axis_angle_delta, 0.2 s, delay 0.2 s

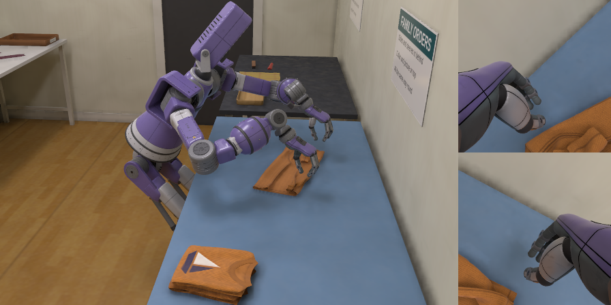R 599 -197 902, 7 0 -100, 100 -1 7, 18, tips 15 30 124, 21 63 125, 4 63 126, -13 64 122. L 590 98 912, 9 0 -100, -100 0 -9, 18, tips 15 -30 124, 21 -64 125, 4 -63 125, -12 -64 122. Base. Camera 913 -1797 1720, -33 85 -42, 93 36 0

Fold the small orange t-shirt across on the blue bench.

right position: -0.3 0.5 -0.8; rotation: 0.00 1.00 0.00 5.9; gripper: 2.8; thumb: 0.0 -0.4 0.0; index: 0.0 0.5 0.0; middle: 0.0 0.4 0.0; ring: 0.0 0.5 0.0
left position: -0.1 -0.3 0.0; rotation: 0.10 0.09 -0.99 2.9; gripper: 1.9; thumb: 0.0 0.0 0.0; index: 0.0 0.0 0.0; middle: 0.0 0.0 0.0; ring: 0.0 0.0 0.0
base: 0.0 0.0 0.0
